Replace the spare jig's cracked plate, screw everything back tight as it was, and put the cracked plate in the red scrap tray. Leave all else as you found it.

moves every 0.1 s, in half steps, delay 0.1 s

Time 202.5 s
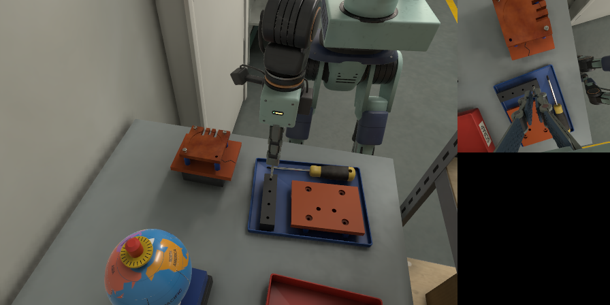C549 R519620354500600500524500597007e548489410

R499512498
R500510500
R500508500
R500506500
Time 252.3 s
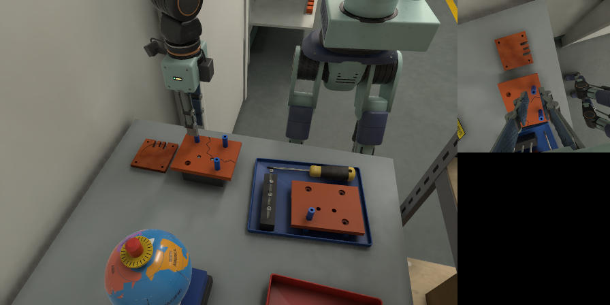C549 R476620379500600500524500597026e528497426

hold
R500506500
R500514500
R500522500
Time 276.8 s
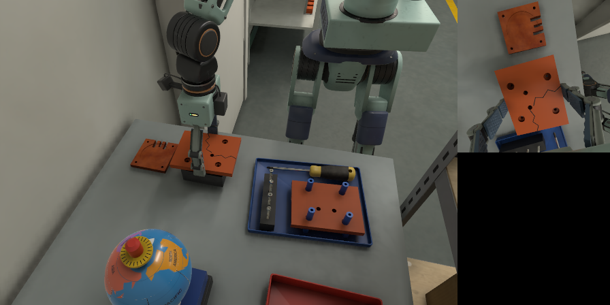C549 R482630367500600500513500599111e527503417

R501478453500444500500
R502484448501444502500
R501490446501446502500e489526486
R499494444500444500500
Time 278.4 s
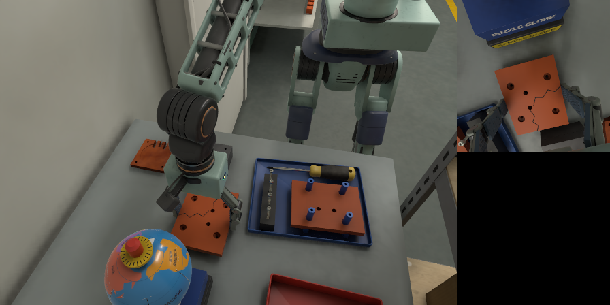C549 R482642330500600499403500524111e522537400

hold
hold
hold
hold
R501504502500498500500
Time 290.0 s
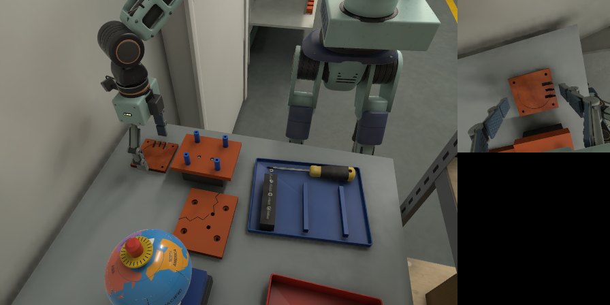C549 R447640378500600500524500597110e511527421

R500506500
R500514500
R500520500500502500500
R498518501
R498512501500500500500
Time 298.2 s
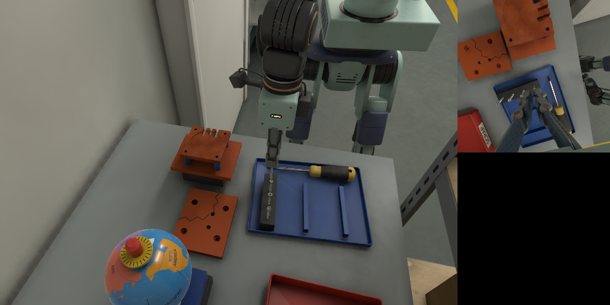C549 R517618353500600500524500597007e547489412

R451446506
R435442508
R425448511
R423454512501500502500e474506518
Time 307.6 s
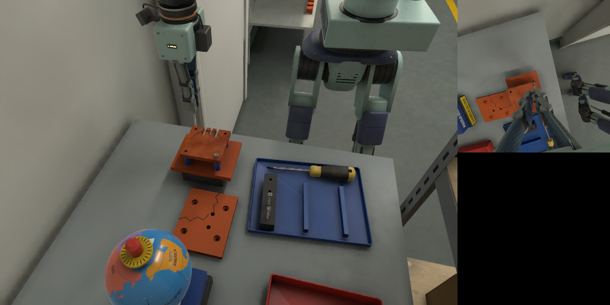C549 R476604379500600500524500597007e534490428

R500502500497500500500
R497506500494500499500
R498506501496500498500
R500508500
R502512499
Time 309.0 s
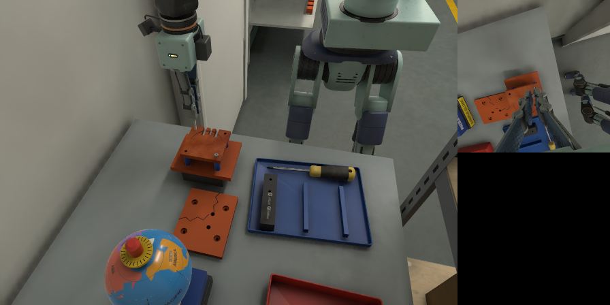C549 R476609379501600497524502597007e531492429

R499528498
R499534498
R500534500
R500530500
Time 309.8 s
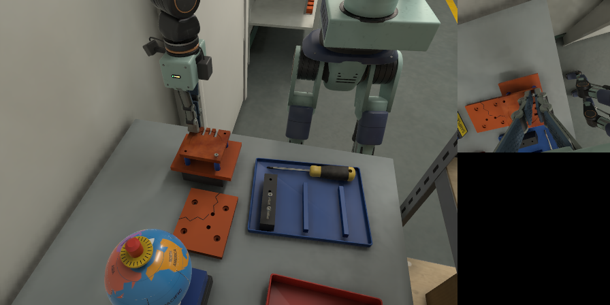C549 R476619379501600497524502597007e528496427

hold
R499502498500500500510
hold
hold
hold
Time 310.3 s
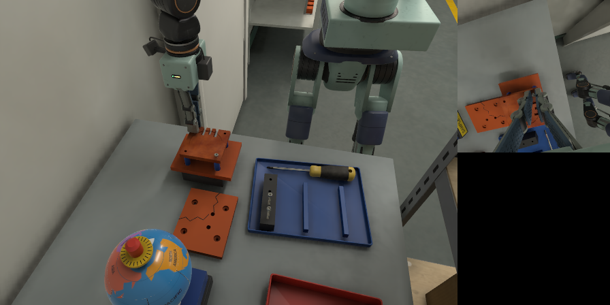C549 R476619379501600497524502597017e528496427

R500498503
R501486502
R508476494500500500504
R521470478
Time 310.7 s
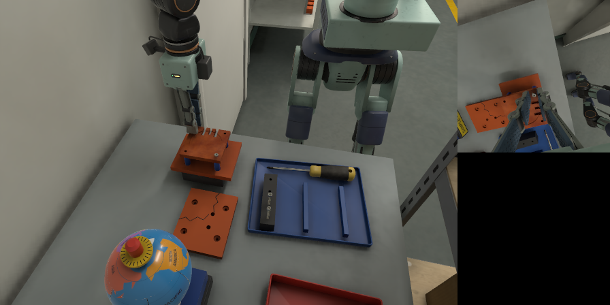C549 R476618379501600498524502597018e529495427

R539470456
R563478435
R576490422
R581500416501500502500e532498457
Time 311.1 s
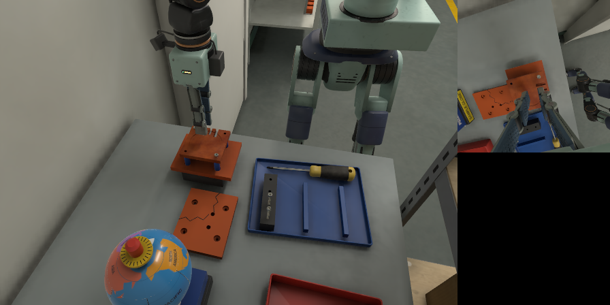C549 R486612368501600498524502597021e536491421

R581508416e527506453
R580514417502500499500
R578518418
R576526422500500500500
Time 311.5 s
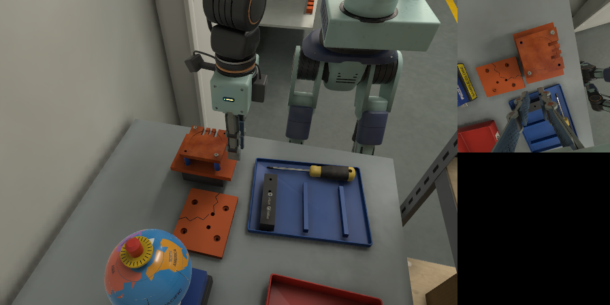C549 R504614350500600499524501597021e542494410

R563534435
R544538455500500500500
R524534476
R510522490
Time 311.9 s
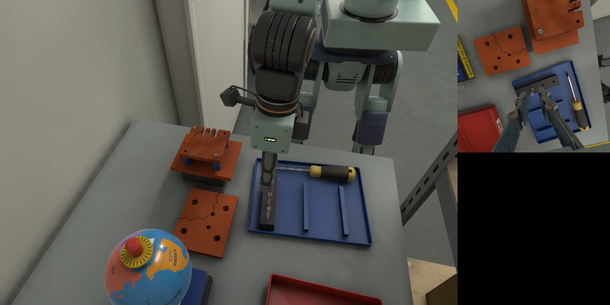C549 R516622337500600500524500597021e546499400

R500510497
hold
hold
hold
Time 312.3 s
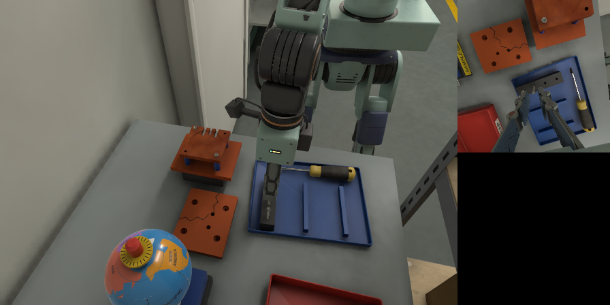C549 R516624337500600500524500597021e545500400

hold
hold
R498508501500500497500
R497516502499500496500
R498516501
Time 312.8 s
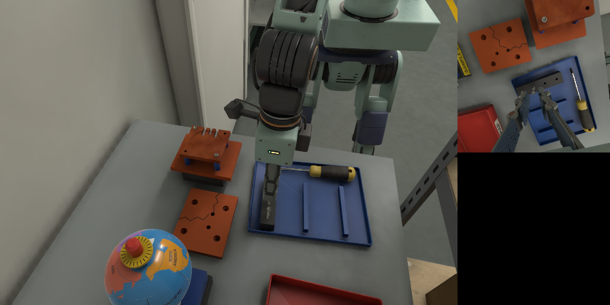C549 R516626337502600500524500597021e544501400

R500512500
R502508499
hold
hold
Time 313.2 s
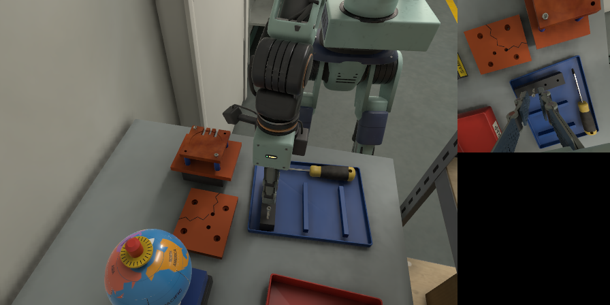C549 R516627337502600499524500597021e544502400

R500500500500500500478
hold
hold
hold
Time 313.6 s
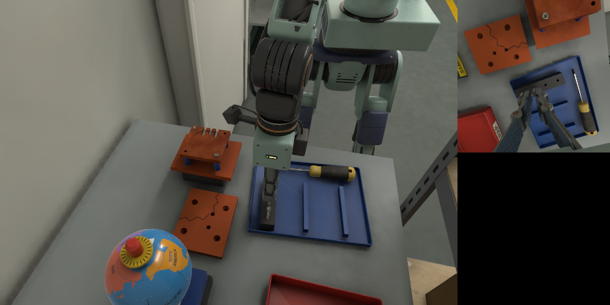C549 R516627337502600499524500597008e543502399

hold
hold
R500498500
R500490500
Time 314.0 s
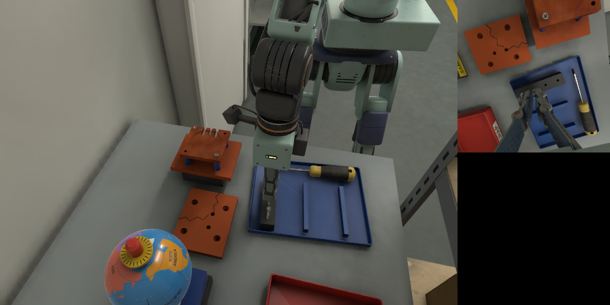C549 R516627337502600499524500597007e544502400

R500480500
R500468500
R497460502
R485452510e496480524
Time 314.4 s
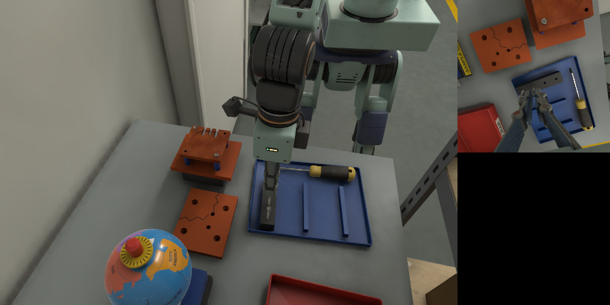C549 R516621337502600499524500597007e545499402

R466446519
R442444533
R427448540500500500500
R419454546501500502500
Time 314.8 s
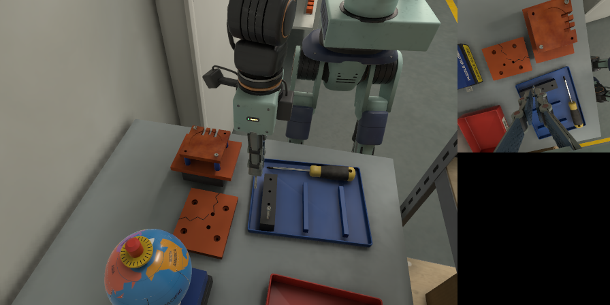C549 R505609343502600499524501597007e542494409

R412458549
R413464551501500502500
R413472548
R415480547501500502500
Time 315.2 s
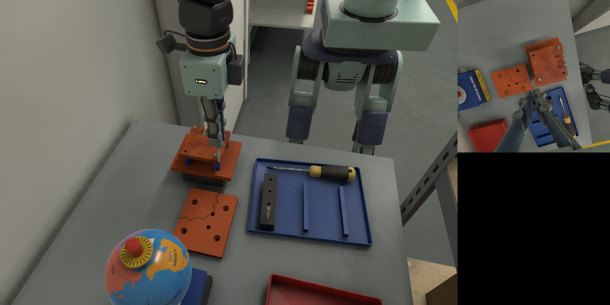C549 R486601354501600499524500597007e537494415

R422492544e468518520
R442508533e471518515
R466520519501500502500e482516506
R485520507
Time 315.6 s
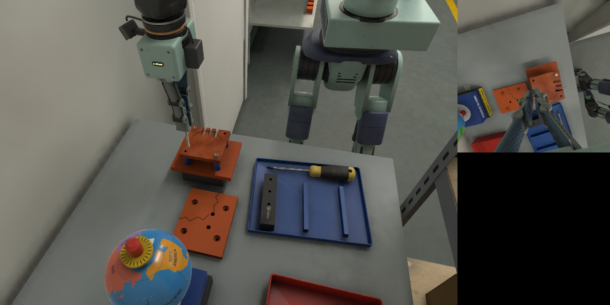C549 R473602361501600500524500597007e530499418

R497514502
R500506500500500503500
hold
hold
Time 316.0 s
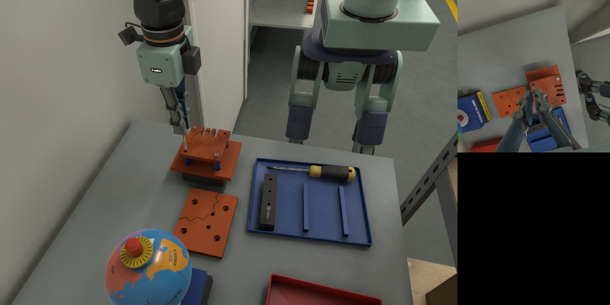C549 R472604362500600500524500597007e530499418

hold
R497502500500500497500
R496504501
R496508501
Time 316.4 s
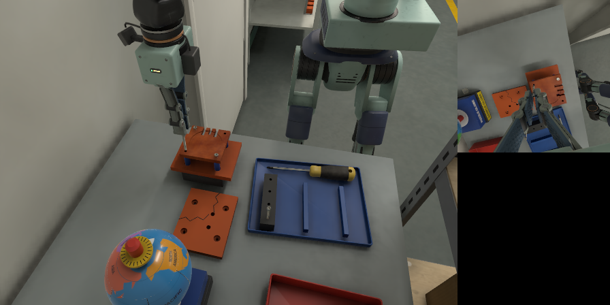C549 R472604362501600500524500597007e529500418

R497508500
R500512500
R500516500
R500516500
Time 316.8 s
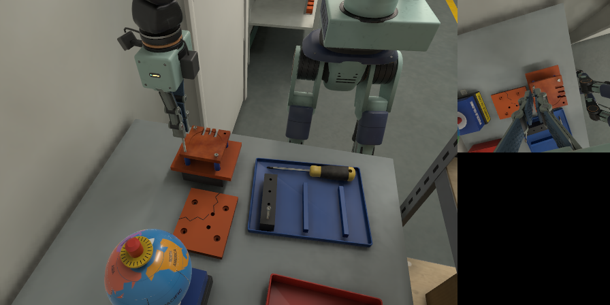C549 R471607362501600500524500597007e529501417

R500514500
R500508500
hold
hold
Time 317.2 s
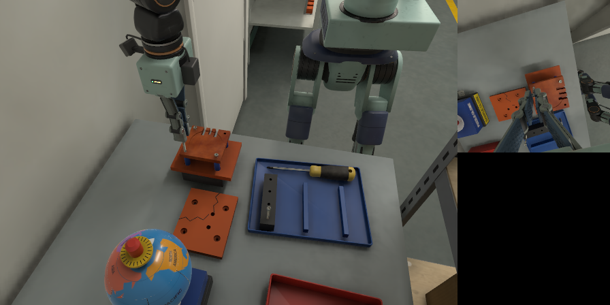C549 R471609362501600500524500597007e528502417

R500508500
R500518500
R500530500
R500534500
R500534500
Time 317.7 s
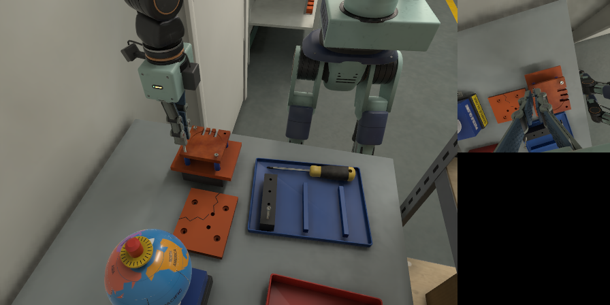C549 R471614362501600500524500597007e527504416

R502528499
R502522499
R499514498
hold
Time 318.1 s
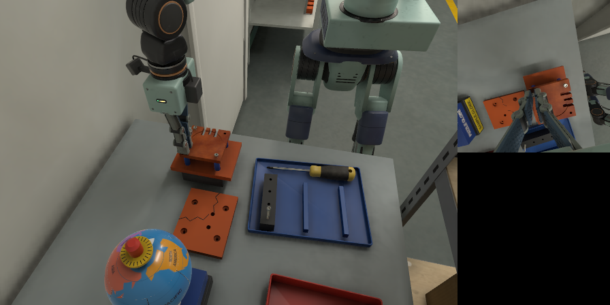C549 R471619362501600500524500597008e526507415

R500502500
hold
hold
R500502500500500500510
hold
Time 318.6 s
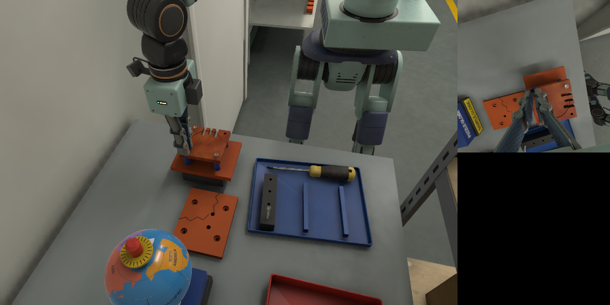C549 R472619362501600500524500597007e526506415

hold
hold
R500494500
R500486500
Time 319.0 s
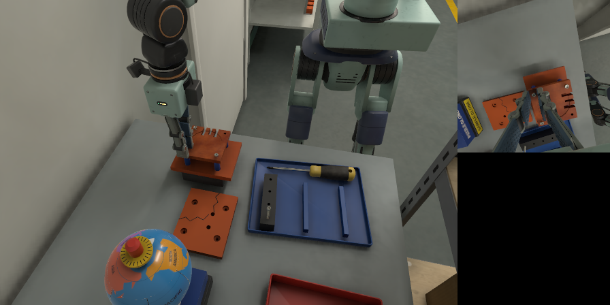C549 R472620362501600500524500597017e526506415

R506476495500500500504
R520470484
R542472467
R566480451
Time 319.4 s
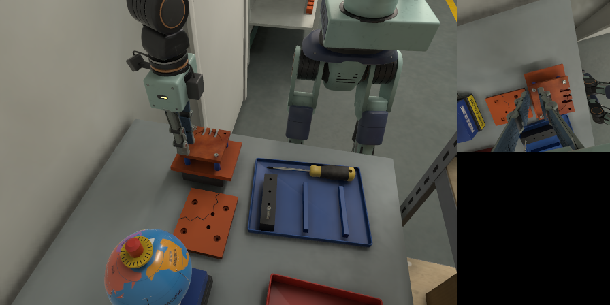C549 R475614359501600500524500597021e530503414

R583490440500500500500e534482476
R586498435e533488474
R588506433
R586514435
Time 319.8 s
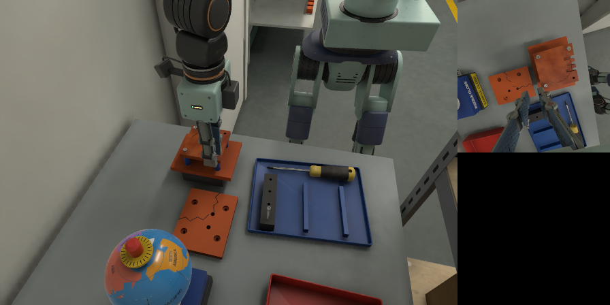C549 R492612346500600500524500597021e537500408

R584520436
R578528441
R567534449
R547538466498500501500
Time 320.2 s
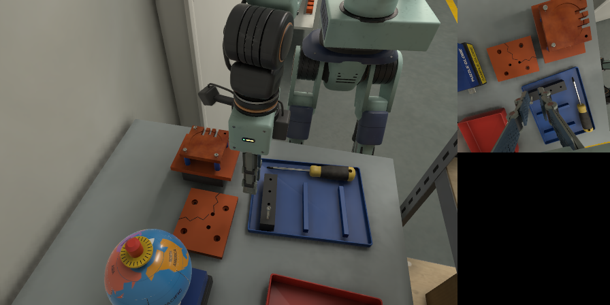C549 R510618332500600501524499597021e544503398

R526534482
R511522491
R500510497
hold
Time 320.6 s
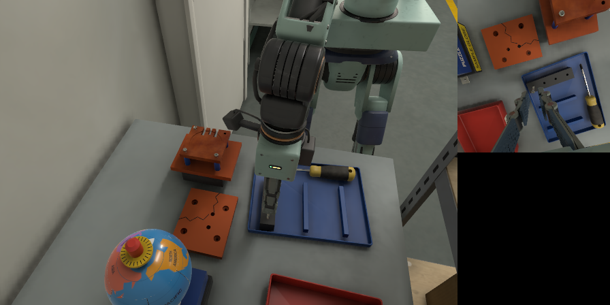C549 R515624329500600500524500597021e546505395

hold
hold
R497508500499500496500
R496514501498500491500
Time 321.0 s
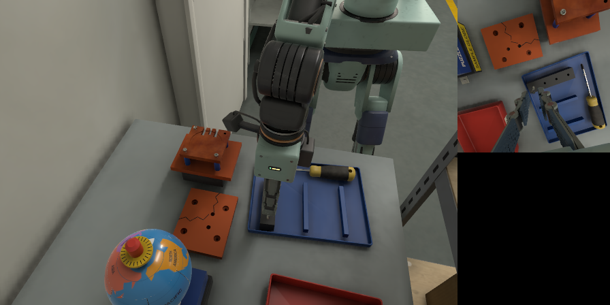C549 R515624329501600500524500597021e545506395

R496518501
R498514501
R502510499
hold
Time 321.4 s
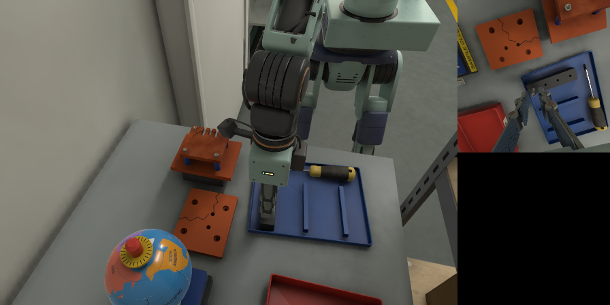C549 R515628329504600499524500597021e543508395

hold
R500500500500500500478
hold
hold
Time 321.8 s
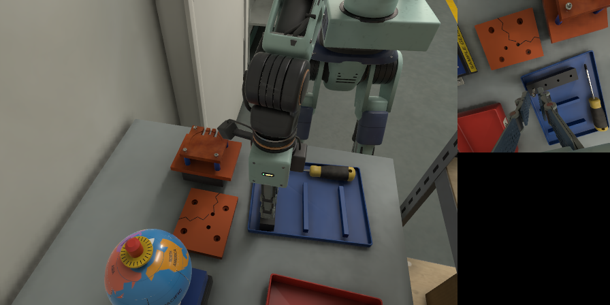C549 R515628329504600499524500597009e543508395

hold
hold
hold
R500498500
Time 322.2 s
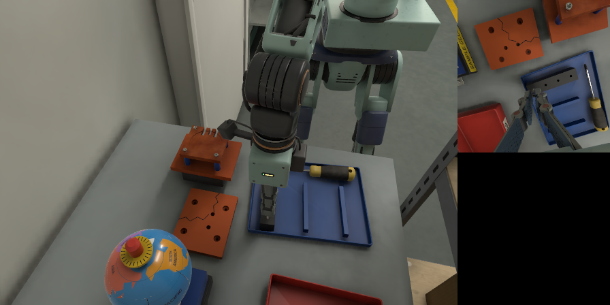C549 R515628329504600499524500597008e543508395

R500488500
R500478500
R500468500
R498462504
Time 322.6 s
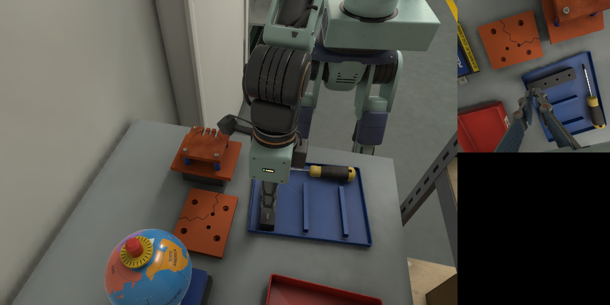C549 R515624329504600499524500597007e543506396

R492452516e501470527
R484446535501500502500e500460538
R473444560
R467446577
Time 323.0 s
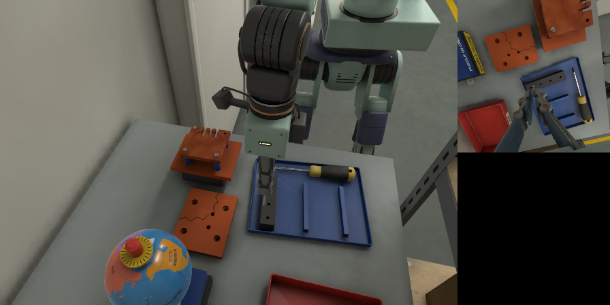C549 R511612336502600499524500597007e544497404

R461454587501500502500
R457458590
R458464592
R456470593503500500500
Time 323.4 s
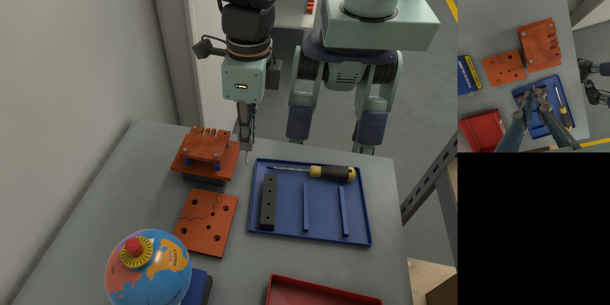C549 R502602356501600499524501597007e545487418

R461482587
R466492576501500502500
R472508558
R483518536501500502500e490502516
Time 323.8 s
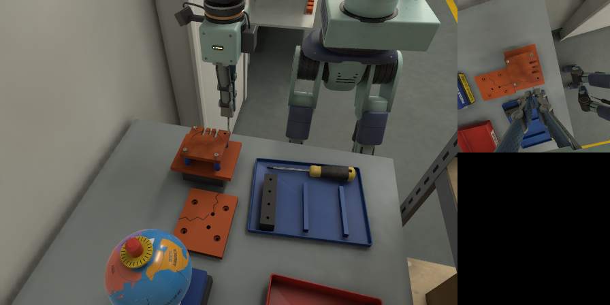C549 R495600373501600499524501597007e545482427

R492520516
R497514505
hold
R502502499
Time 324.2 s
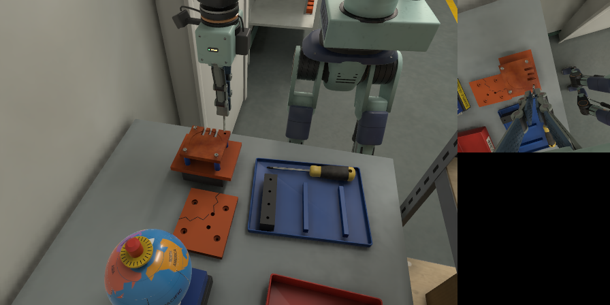C549 R494604375500600500524500597007e543483428

hold
hold
R499502498499500498500
R499506498499500496500
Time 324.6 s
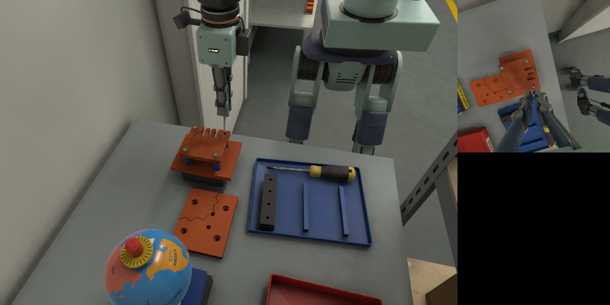C549 R494604375500600499524500597007e543483428

R498508501
R498508501
R500512500
R500516500
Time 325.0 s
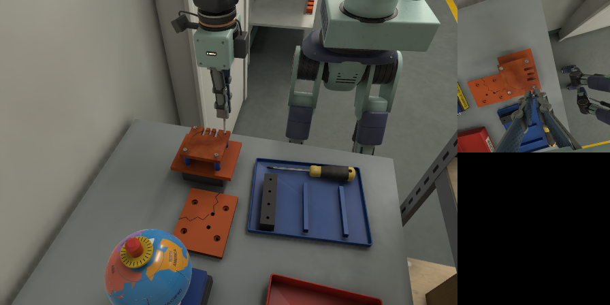C549 R493606375502600499524500597007e541485427

R500518500
R500514500
R500508500
hold
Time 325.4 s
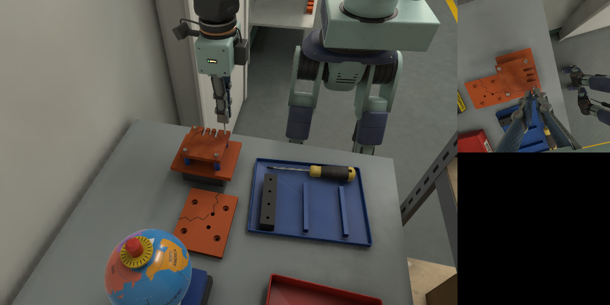C549 R493609375502600499524500597007e540486426

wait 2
R500508500
R499518498
R499528498
R499534498
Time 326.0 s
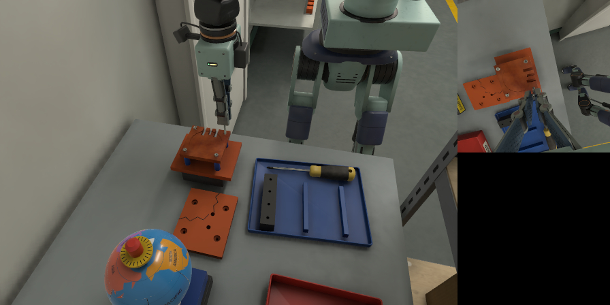C549 R493612375502600499524500597007e539487425

R500534500
R500528500
R500520500
R500514500
